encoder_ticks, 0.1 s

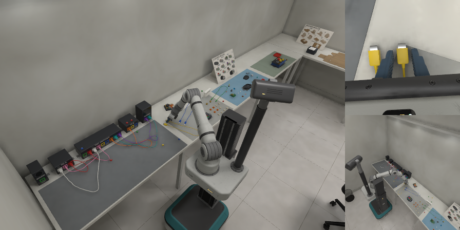R joints 120 63 84 51 25 -96, -216 -615 15, 15 -41 -90, -94 -35 0, 32. Torso joints 584. Base. Camera 916 386 1419, -57 -48 -66, -68 73 6
3419,2760,3001,2627,2338,954,32,584,0,0,2048

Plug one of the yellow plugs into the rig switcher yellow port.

3419,2762,3000,2627,2337,954,32,584,0,0,2048
